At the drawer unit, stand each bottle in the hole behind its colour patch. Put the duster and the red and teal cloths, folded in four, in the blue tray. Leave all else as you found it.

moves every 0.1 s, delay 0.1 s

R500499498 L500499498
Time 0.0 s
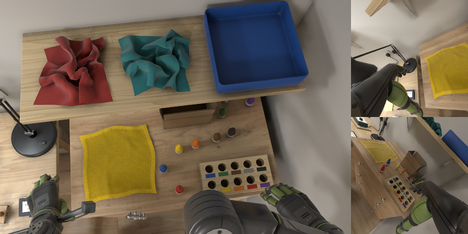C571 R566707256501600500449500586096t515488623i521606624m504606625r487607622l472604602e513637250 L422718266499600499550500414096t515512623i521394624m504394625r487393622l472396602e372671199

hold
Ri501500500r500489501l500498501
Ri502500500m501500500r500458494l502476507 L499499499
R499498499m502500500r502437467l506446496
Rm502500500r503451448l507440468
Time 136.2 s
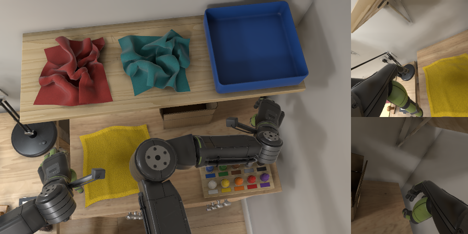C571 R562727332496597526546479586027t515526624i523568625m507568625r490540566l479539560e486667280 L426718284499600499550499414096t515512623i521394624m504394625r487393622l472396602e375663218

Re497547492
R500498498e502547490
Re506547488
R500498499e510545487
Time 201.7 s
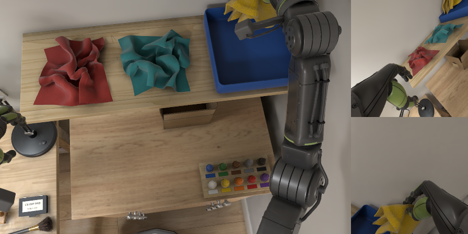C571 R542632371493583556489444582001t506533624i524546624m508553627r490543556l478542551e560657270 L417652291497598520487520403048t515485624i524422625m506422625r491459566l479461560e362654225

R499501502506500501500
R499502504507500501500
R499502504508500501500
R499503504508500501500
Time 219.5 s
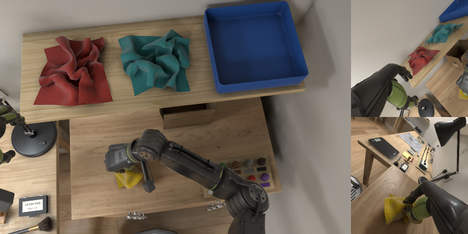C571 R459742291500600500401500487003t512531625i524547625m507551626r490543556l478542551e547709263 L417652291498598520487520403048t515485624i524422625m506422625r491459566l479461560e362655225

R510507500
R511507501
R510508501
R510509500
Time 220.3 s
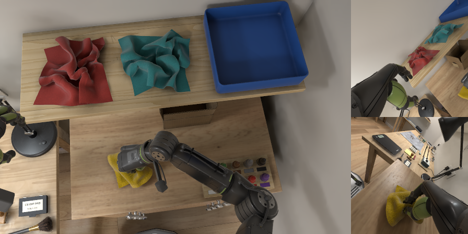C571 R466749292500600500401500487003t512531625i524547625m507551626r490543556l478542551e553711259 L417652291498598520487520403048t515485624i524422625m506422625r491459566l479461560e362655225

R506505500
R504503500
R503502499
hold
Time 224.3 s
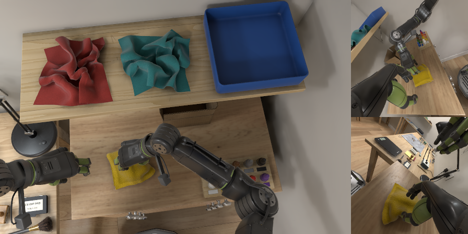C571 R467743295500600500402500482042t515518624i523575626m506575625r490540566l479539559e552708262 L432710279500600500410500457042t515482624i523424626m506425625r490460566l479461559e361688221

R496496508500495500500 L503527500501506500500
R497496507500495500500 L502522500501505500500
R498497505500496500500 L502516500500504500500
R499497503 L502511499500503500500
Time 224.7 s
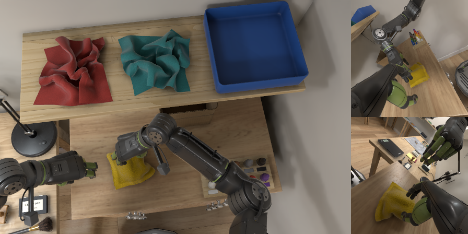C571 R466742299500600499403500475042t515518624i523575626m506575625r490540566l479539559e547706265 L432722280500600500406500465042t515482624i523424626m506425625r490460566l479461559e362693219

R500498502500499500500 L502507499
hold
hold
R500499499
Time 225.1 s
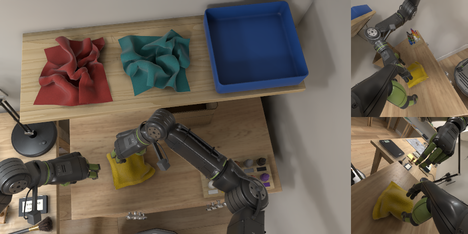C571 R465741300500600499404500473042t515518624i523575626m506575625r490540566l479539559e546705265 L433726280500600500405500468042t515482624i523424626m506425625r490460566l479461559e362695219

hold
L500499499
hold
R500500499t500503500i500498500m500499500 L502500499t500497500i500503500m500502500
R499500500t501511498i500494499m500495499r500501498l500500498 L504502499t501491499i500506499m500504499r500500499l500500499
R496501500t500504500i500497500m500498500r500501500l501500500 L507504499501501500500t500496499i500503499m500502499r500500501l501500500
R494501501t501511498i500494499m500493499r500500498l500500499 L509507499502501501500t500501500m500501500r500500501
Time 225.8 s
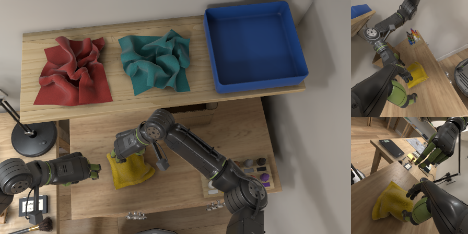C571 R465742301500600499404500473032t516524624i523571625m506572625r490540565l479539558e545705265 L434727280500600500405500468033t516476624i523429625m506428625r490460565l478461559e363695220

R492502501499500500500t499496501i500501500m500500501r500500501l500500501 L513510499503501501500l500500501
R490503502498501499500 L516512500503502501500
R488504502 L518513500503502501500
R488504503499501500500 L519514500503502501500
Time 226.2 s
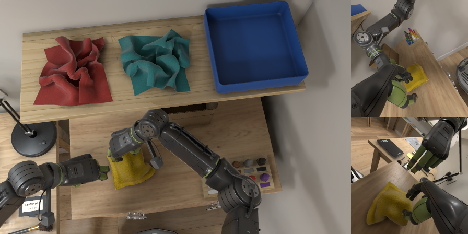C571 R461743302501600497403500474034t515523624i523571625m506571626r490540566l478539559e541705266 L440732281499600504404500471036t515479624i523428625m506428625r490460566l479461560e365698221

R488504503498501500500 L520515499503502501500
R488504503 L520515499504501501500
R490505502499500499500 L519515499504501501500
R492507501499500499500 L519516499504502501500
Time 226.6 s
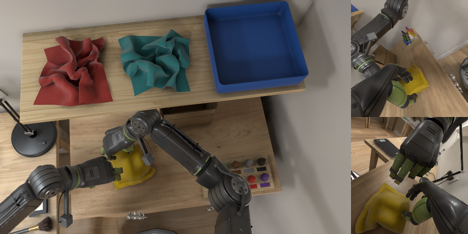C571 R455746303501600495403500474035t515521624i523572625m506572626r490541566l478539559e535705267 L448739281497600509404500473036t515479624i523428625m506428625r490460566l478461560e370702223

R493509501499500500500 L517516500503502501500
R495510501 L514518500503501500500
R497511500 L511519501
R498511499 L507520500
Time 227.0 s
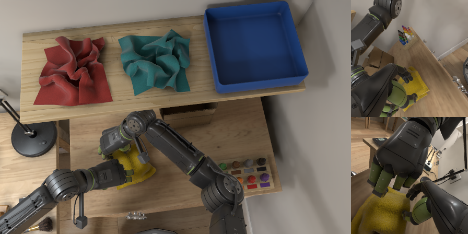C571 R452750304502600493403500474035t515521624i523572625m506572626r490541566l478539559e530706267 L455746281497599513403500475036t515479624i523428625m506428625r490460566l478461560e374706224

R499511498 L505518500
R499509498 L503515500
R499506499 L502511500
R500504499 L501507500
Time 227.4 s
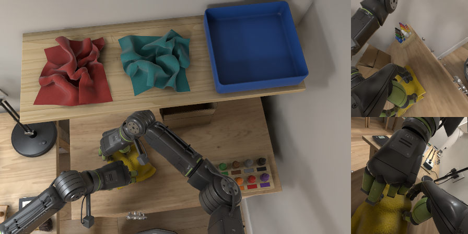C571 R452755304502600494403500475036t515521624i523572625m506572626r490541566l478539559e529707266 L457754282497599513403500475036t515479624i523428625m506428625r490460566l478461560e377710224

R500503499t500501500 L501503500
hold
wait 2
R501501498t500504499m500498499 Lt500497500m500501500
R501499498499500500500t500508499i500497500m500495499r500500498l500500499 L501498499501500501500t500491499i500503500m500504499r500500498l501500498
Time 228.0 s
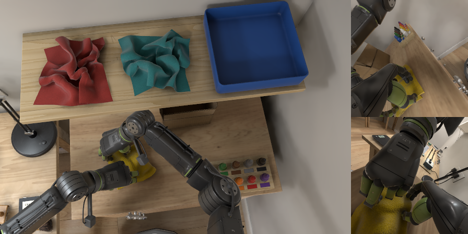C571 R452755304502600494403501475036t516521624i523572625m506572626r490541566l478539559e528707266 L457756282497599513403500475036t515479624i523428625m506428625r490460566l478461560e377711223

R500496497498501500500t500513498i500495499m500493498r500500497l501500497 L501498499502500501500t501485497i500506499m500507498r500500497
R499494495497501500500t501512498i500495499r500500497 L502497498502500501500t501487497i500506499m500507498l501500497
R500494492496500500500t501507499m500496499r500500497l501501497 L502497498502500501500t500507501i500498501m500497501r500500501l500500501
R501495490496500500500t500500501i500499500m500499500r500500497 L503497498503500501500
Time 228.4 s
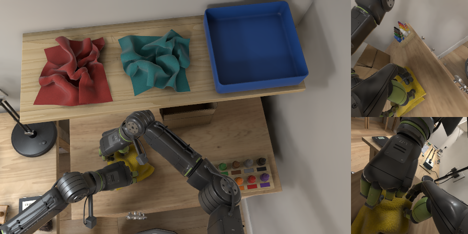C571 R452754303503600491403501475020t515531623i523567624m506566624r490540563l479539557e528707267 L457755282496599515403500475016t516465622i523433624m506435623r490460564l479461557e377711223

Rt500497501i500500501m500500501r500500497l500500498e502498501
R500499497r500501498l500500498 Ll500500501
R500499499l500500499
Rt500498500r500500501l500500501
